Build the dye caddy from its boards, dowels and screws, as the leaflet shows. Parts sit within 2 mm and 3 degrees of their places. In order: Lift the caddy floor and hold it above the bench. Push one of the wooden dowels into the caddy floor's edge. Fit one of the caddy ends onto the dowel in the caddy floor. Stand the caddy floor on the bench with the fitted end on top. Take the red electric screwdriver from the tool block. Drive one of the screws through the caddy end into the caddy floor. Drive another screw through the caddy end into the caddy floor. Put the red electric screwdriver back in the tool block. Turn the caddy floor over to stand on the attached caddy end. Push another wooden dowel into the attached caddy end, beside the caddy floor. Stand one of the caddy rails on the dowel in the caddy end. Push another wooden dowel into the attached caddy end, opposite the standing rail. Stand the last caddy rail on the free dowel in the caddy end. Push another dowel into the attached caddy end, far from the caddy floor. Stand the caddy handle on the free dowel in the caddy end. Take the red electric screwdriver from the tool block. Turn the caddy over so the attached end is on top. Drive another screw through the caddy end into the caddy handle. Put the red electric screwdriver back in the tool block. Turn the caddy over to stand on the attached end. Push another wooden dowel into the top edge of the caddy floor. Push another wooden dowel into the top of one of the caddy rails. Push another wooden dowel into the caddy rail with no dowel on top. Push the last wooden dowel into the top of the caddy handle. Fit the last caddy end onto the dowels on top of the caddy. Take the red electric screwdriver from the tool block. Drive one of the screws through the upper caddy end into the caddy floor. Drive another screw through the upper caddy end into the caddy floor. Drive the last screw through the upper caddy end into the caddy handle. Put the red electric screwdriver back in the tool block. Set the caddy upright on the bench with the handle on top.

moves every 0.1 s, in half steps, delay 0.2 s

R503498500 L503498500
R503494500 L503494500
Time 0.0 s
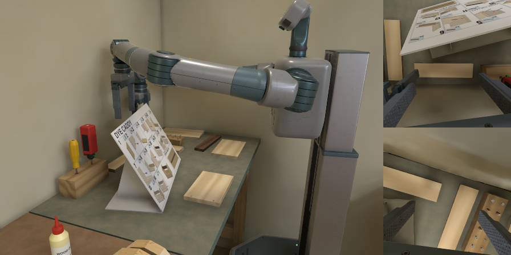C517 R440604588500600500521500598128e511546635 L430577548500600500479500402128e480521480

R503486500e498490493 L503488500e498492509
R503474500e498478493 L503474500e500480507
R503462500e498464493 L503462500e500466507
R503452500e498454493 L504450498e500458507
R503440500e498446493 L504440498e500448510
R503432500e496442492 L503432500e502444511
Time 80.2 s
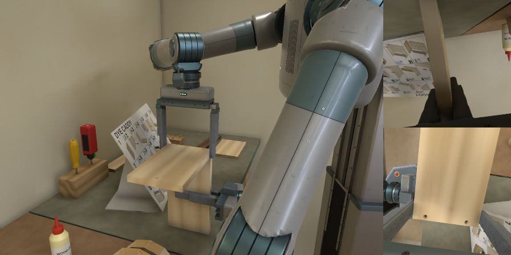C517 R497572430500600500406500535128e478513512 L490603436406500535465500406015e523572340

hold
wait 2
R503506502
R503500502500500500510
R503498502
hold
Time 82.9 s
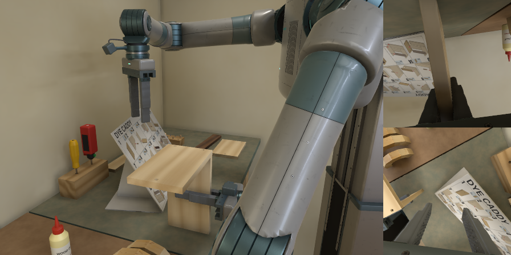C517 R459558461500600500448500585062e482498541 L490603436406500535465500406015e523573340

R379510605500548503500
R379510602500550503500
R379516602500552503500
R380520600500554503500
R384526595502556504500
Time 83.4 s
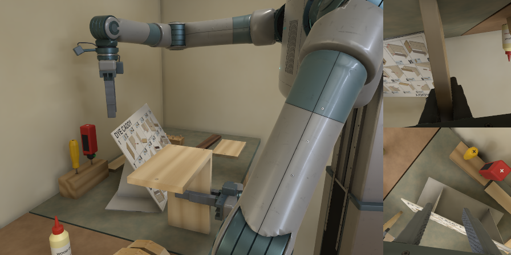C517 R432560484500600500483500599062e486497550 L490603436406500535465500406015e523573340

R394530588502556504500
R417530568502550504500e486508465
R440528550500542503500e490504470
R463526530500528503500
R478522516500516503500
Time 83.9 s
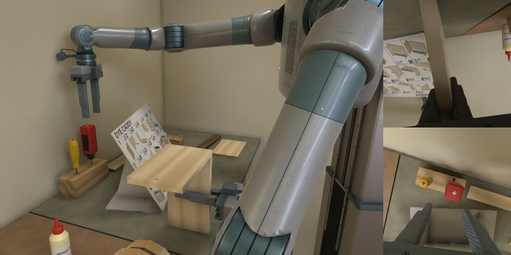C517 R409566503500600500524500597062e484499546 L490603436406500535465500406015e523573340

R490516507
hold
hold
R503498500502500501500
hold
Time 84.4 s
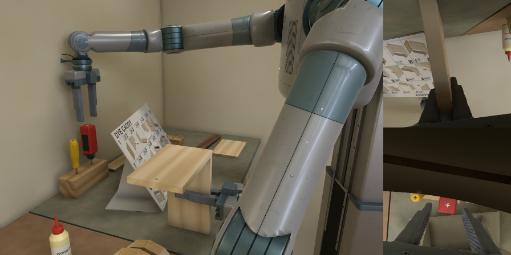C517 R405570507499600500533500594062e483500543 L490603436406500535465500406015e523573340

hold
hold
hold
R504498498
R502496497
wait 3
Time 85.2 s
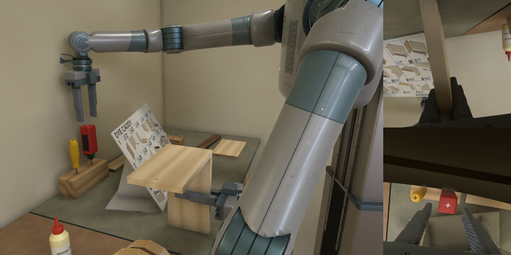C517 R405570506499600501533500594062e483500543 L490603436406500535465500406015e523573340

R504510501
R506526502
R505552504
R502572504
R503588502
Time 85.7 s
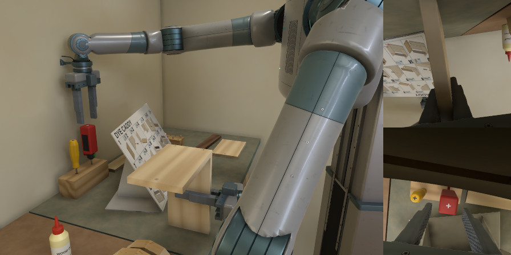C517 R405573506499600501533500594062e483501542 L490603436406500535465500406015e523573340

R502592501
R503584500
R502570501
R502552501
R502540501
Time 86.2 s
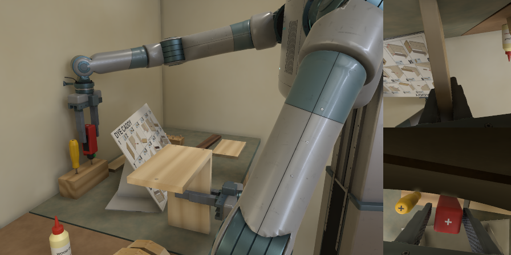C517 R405592507499600501533500594062e484511539 L490603436406500535465500406015e523573340

R503530500
R503524500
R503514500
hold
hold
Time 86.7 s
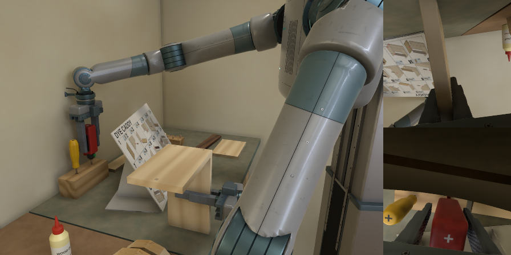C517 R405601507499600501533500594062e484517537 L490603436406500535465500406015e523573340

R503498500499500502460
R504498501500500500460
R504498501500500500460
R504498501500500500490
R503498502500500500490
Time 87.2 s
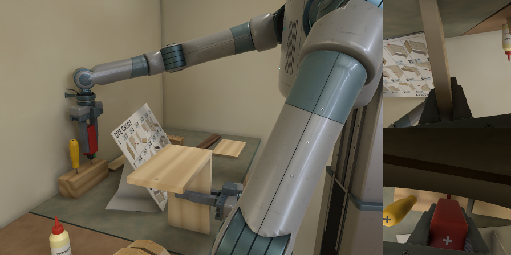C517 R405601507499600500533500594042e484517537 L490603436406500535465500406015e523573340

R503498502500500500490
hold
R503498500
hold
hold
R503488500e495488494
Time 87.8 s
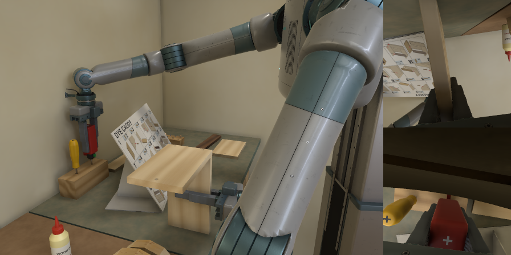C517 R405601507498600500533500594042e484517537 L490603436406500535465500406015e523573340

R504476501
R503456500
R504440501
R504418501
R504402501
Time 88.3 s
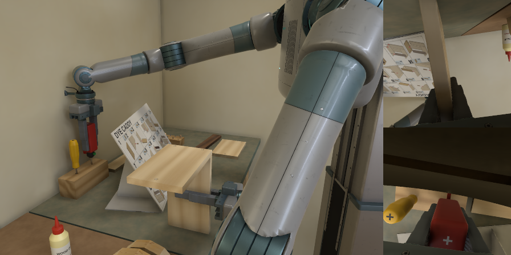C517 R405598507499600501533500594042e484515538 L490603436406500535465500406015e523573340

R509390502
R516384505e500442527
R530376523e510436547
R544370541e519432564
R557372568
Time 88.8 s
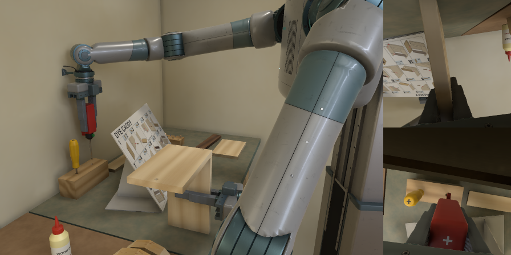C517 R406578507498600501534500594042e484505544 L490603436406500535465500406015e523573340

R568382586
R575396601
R578406606
R582414611500502497500
R583416612e573466587
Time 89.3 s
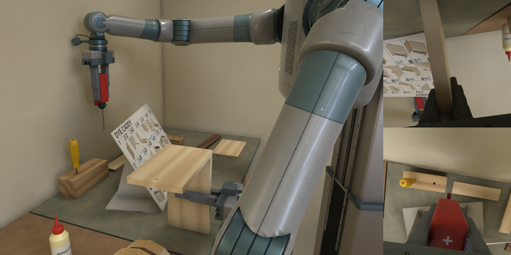C517 R417552521498600501533500594042e493492563 L490603436406500535465500406015e523573340

R584420615e578464583 Le499494502
R587426615e580468577
R589440619500500497500e586476575
R592458621
R591488623
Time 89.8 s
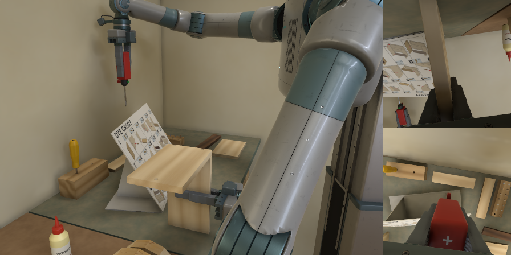C517 R435535546498600500534500594042e511485583 L490603436406500535465500406015e523572340

R590522620
R587556615
R581576608
R576588602501502498500
R573594597
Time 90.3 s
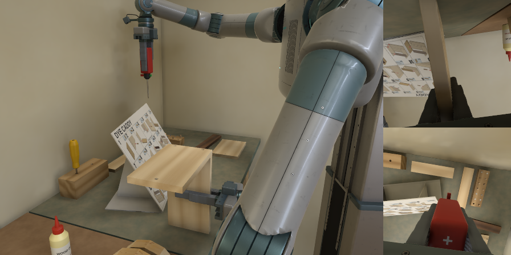C517 R454535573499600500534500594042e533486599 L490603436406500535465500406015e523572340

R569600592
R567608588
R560616577
R551624566e544518511
R537620548
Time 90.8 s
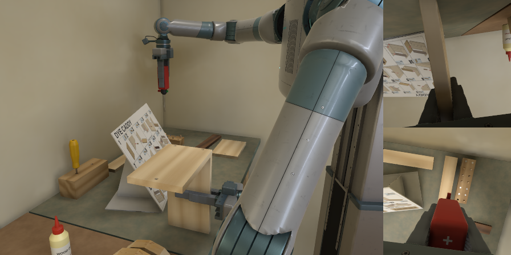C517 R469557594500600500535500594042e554493607 L490603436406500535465500406015e523572340

R523606530
R514578515
R506552505
R504524501
hold
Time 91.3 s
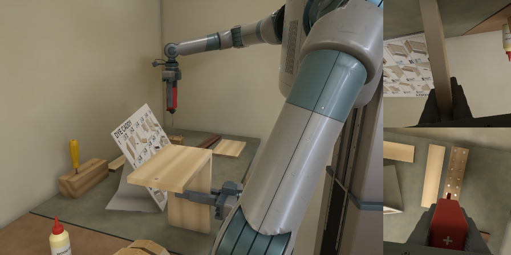C517 R477583605500600500535500594042e560497608 L490603436406500535465500406015e523573340

hold
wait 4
R501494496
hold
hold
hold
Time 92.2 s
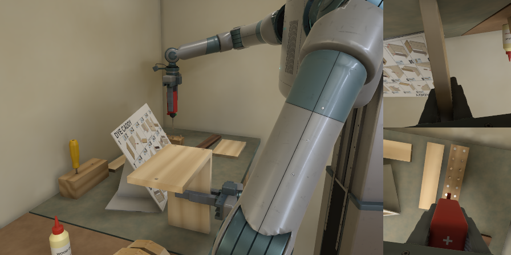C517 R477586605500600500535500594042e560498608 L490603436406500535465500406015e523573340

R502504497499502502500
R502514497499502504500
R504522495
R502524497
R502518497
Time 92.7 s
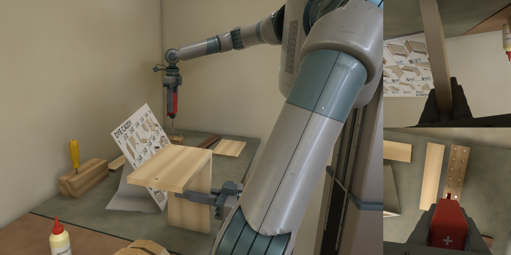C517 R477588605499600500536501593042e560498608 L490603436406500535465500406015e523573340

R501514498
hold
hold
hold
R504486498 L501498498496500499500
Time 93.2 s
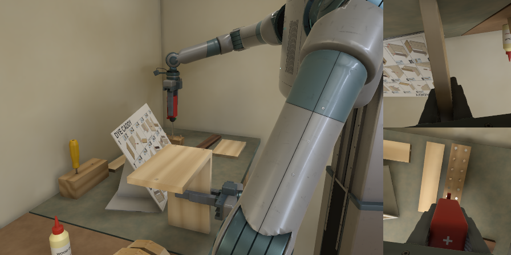C517 R477592605498600500536501593042e560500608 L490603436406500535465500406015e523573340

R502470497
R502446497
R502426497 L502498497
R502410494
R502402487500498500500
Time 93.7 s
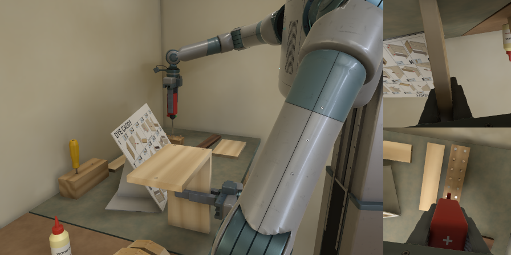C517 R477587605498600500536501593042e561499608 L490603436406501535465500406015e523572340

R504400465500490500500
R507404438500482500500
R509410402500476500500e494478501
R512420374500472500500
R512430354500470500500
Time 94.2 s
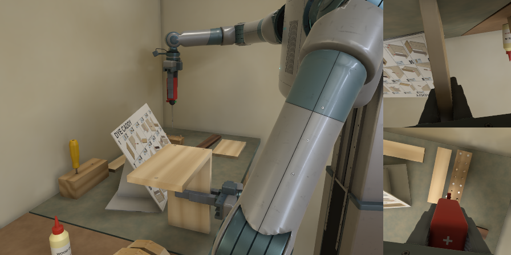C517 R478567598498600500529500596042e563494609 L490603436406500535465500406015e523573340

R512438347498470499500
R513446345498472499500
R515448344498474499500
R514452341498476499500e420494477
R514454341498476499500e407488471
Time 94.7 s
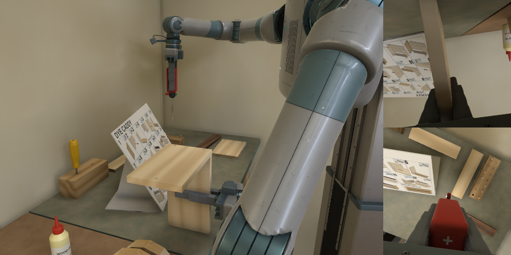C517 R480553567498600500508500600042e557492608 L490603436406501535465500406015e523572340

R513456340498476499500
R514458341498476499500
R514458338498478499500
R514458338498478499500
R514458338500478500500
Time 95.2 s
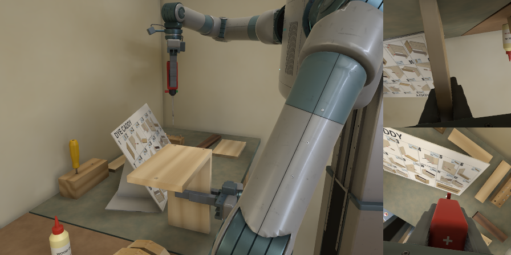C517 R482544533498600500490500600042e537490601 L490603436406501535465500406015e523573340

R515458339500476500500
R515456339498476499500e374468391
R516456342498476499500e381462379
R516456342498476499500e390458373
R515456344499476502500
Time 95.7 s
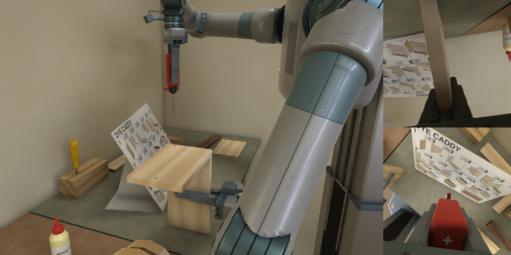C517 R485535499499600500473500596042e509485582 L490603436406501535465500406015e523573340

R515456344499476502500
R515454344497474500500
R515456344498472499500
R514462348498470499500
R513474362499470502500
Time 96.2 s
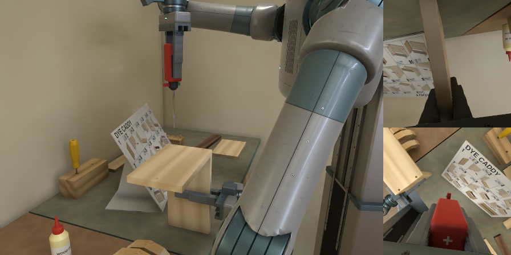C517 R487526465499600499455500589042e487475551 L490603436406500535465500406015e523572340

R513490382499472502500
R509504417499478502500
R506514449497486500500
R503512480
hold
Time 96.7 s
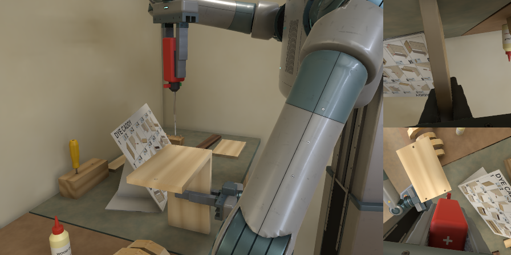C517 R489523438499600500438500579042e478471522 L490603436406500535465500406015e523572340

R503498502
hold
hold
hold
hold
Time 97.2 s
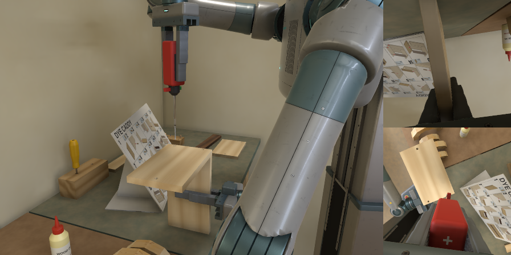C517 R489525436499600498437501578042e477472519 L490603436406500535465500406015e523572340

R502508504
R501518506
R501528506
R502530504
R503530502
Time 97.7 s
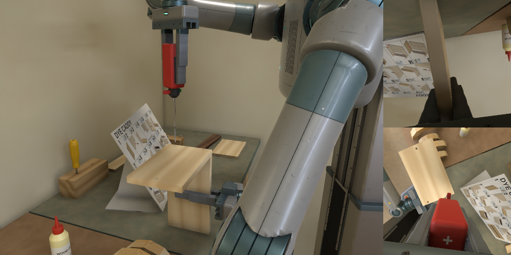C517 R489527436499600498437501578042e477473519 L490603436406500535465500406015e523572340

R504526501
R504514501
hold
R503498502
hold
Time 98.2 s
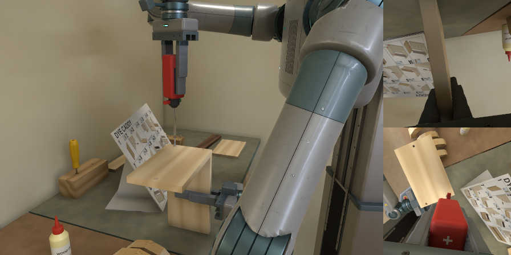C517 R489533436499600498437501578042e477478520 L490603436406501535465500406015e523572340

hold
hold
hold
R504498505
hold
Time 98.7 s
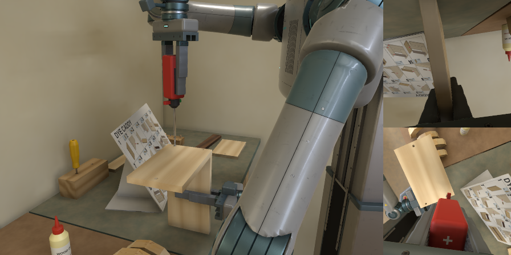C517 R489533436499600498437501578042e477478520 L490603436406500535465500406015e523572340

hold
hold
hold
R502498501
hold
